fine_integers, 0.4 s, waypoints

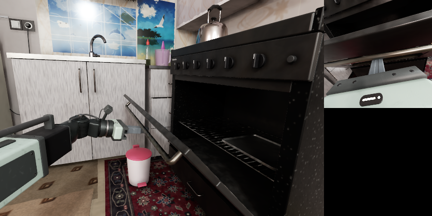R 821 42 504, 78 -59 -19, -61 -79 -2, 0. Camera 232 -296 747, 89 40 -21, 41 -91 3
82115,4234,50382,20458,-7146,16942,0

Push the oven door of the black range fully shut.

87896,-1552,56632,17933,-5963,18849,0
